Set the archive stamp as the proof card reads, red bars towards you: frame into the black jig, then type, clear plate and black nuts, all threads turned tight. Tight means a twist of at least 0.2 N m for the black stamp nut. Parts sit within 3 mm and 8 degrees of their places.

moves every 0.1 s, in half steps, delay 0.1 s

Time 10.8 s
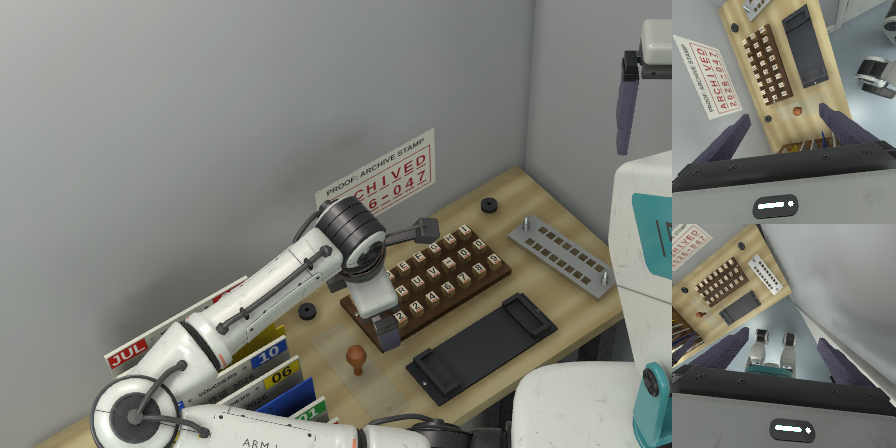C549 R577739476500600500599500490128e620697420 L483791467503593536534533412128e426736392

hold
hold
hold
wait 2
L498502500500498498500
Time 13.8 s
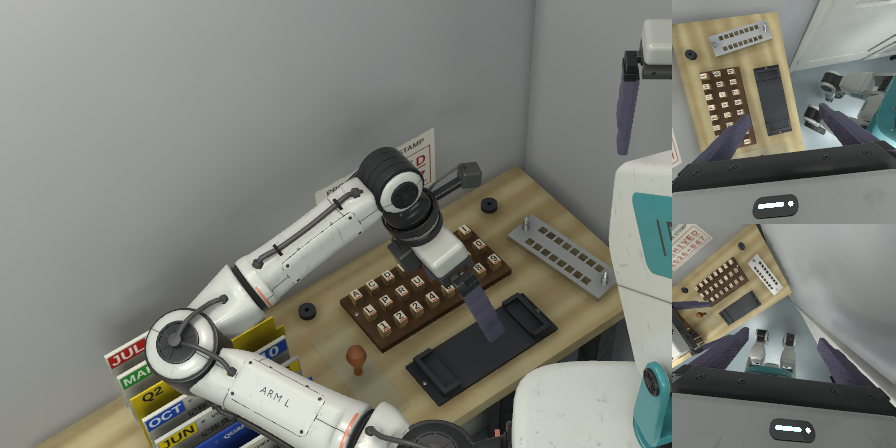C549 R577739476500600500599500490128e620697420 L514799468531595501549485414128e434756427

L501494504496500519500e526454527
L495496505498498518500e523456519
L491494507500496518500e522458515
L489492507500496518500e520458512
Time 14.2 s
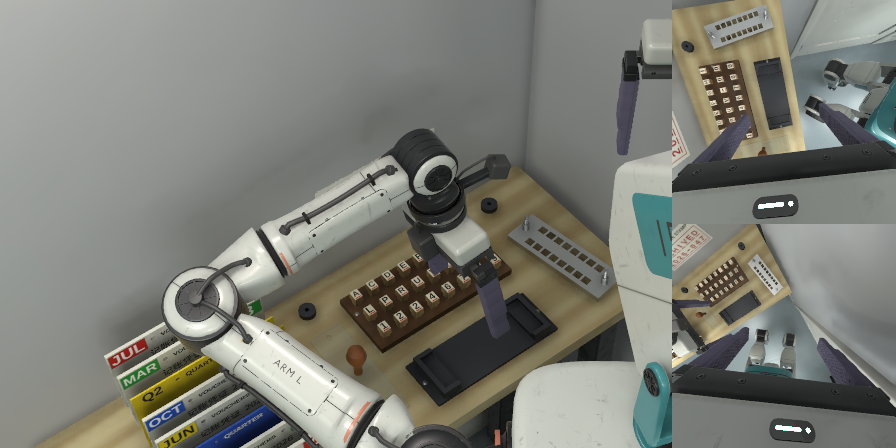C549 R577739476500600500599500490128e620698420 L515798469518598498551489415128e439746433

L489492506502496516500e519462508
L489492506502496514500e515468504
L489492506502496512500e512472502
L491494505501496508500e510478501
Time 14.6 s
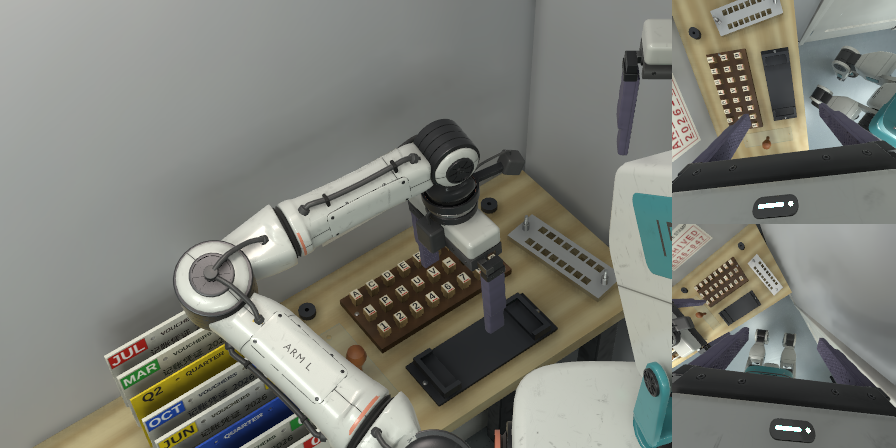C549 R577739476500600500599500490128e620697420 L513797470506600499554496416128e443738435

L492496503501496506500e506486499
L494496503501498504500e504490499
L498498500
hold
